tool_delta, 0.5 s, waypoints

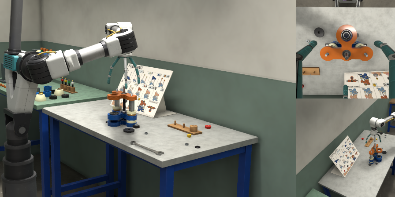R -122 421 2392, 0 100 0, -13 0 99, 175, tips 0 -96 200, 82 47 200, -82 47 200. Base. Camera 644, 0 21 98, 100 -1 0

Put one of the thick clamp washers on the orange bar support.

R439407524500500497459t500522500i480488500m520488500 B500500500
